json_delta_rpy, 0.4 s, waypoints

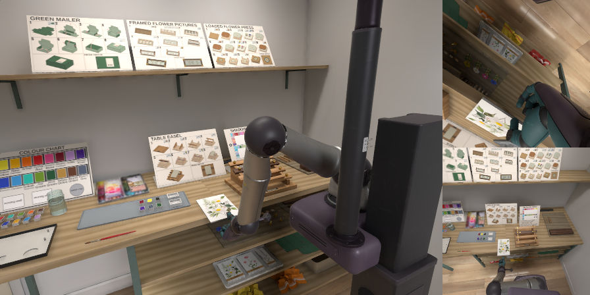R 398 277 0, 100 -2 0, 0 0 -100, 11, tips 17 28 106, 18 66 108, 6 43 74, -10 40 66, -22 39 60. Base. Camera -432 641 580, 89 -37 -27, -40 -92 -4

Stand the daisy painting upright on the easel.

{"arm": {"position": {"x": 36.6, "y": -0.5, "z": -0.5}, "rotation": {"roll": -0.1, "pitch": -0.5, "yaw": 0.0}, "thumb": {"thumb_x": 0.1, "thumb_y": 0.5, "thumb_z": -0.1}, "index": {"index_x": -0.1, "index_y": 0.3, "index_z": -0.1}, "middle": {"middle_x": 0.0, "middle_y": 0.1, "middle_z": 0.5}, "ring": {"ring_x": -0.6, "ring_y": 0.1, "ring_z": 0.0}, "little": {"little_x": 0.3, "little_y": 0.1, "little_z": 0.0}}}
